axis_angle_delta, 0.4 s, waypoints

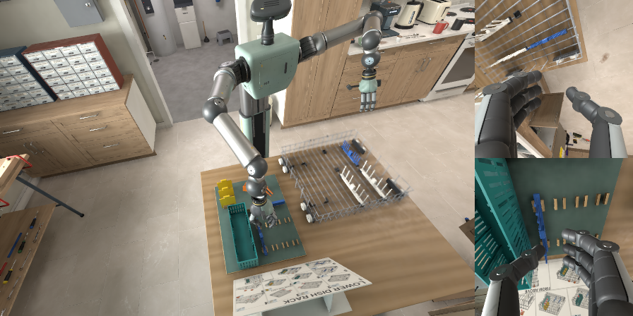R 699 -405 131, 19 3 -98, 26 96 8, 24, tips 0 -22 145, 23 20 147, 0 20 146, -23 20 146. L 471 342 301, 28 1 -96, -73 64 -21, 35, tips 0 27 145, 23 -26 146, 0 -26 146, -23 -26 147. Base. Camera 1041 -611 1014, -62 23 -75, 44 89 -10

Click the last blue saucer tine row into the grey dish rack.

right position: 1.5 -2.7 -0.1; rotation: -0.87 -0.35 -0.34 0.4; gripper: 2.5; thumb: 0.0 -0.1 0.0; index: 0.0 0.0 0.0; middle: 0.0 0.0 0.0; ring: 0.0 0.0 0.0
left position: 0.0 0.1 0.0; rotation: -0.02 0.58 -0.82 0.4; gripper: 3.5; thumb: 0.0 0.0 0.0; index: 0.0 0.0 0.0; middle: 0.0 0.0 0.0; ring: 0.0 0.0 0.0
base: 0.0 -0.1 0.0
